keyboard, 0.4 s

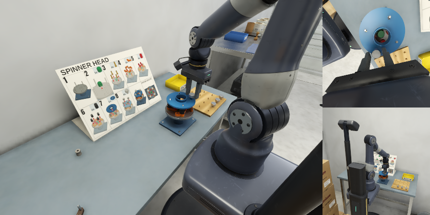R 142 355 579, 0 100 0, -66 0 75, 35. Base. Camera 1314, 2 60 80, 100 -3 0

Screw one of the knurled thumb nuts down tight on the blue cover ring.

> q15 x33
